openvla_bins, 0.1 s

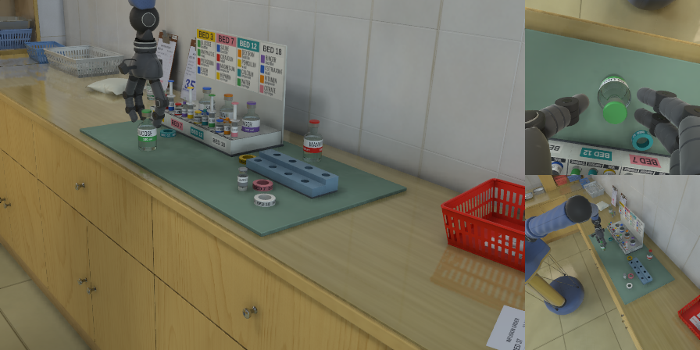R -315 -160 1681, -3 94 35, -72 -27 64, 61, tips 0 -43 177, 15 41 178, -15 42 178. Base. Camera 544, 4 -94 -34

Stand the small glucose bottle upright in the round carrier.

127 135 130 128 128 128 87 128 129 128 128 127 128 128 127 128 128 128 128
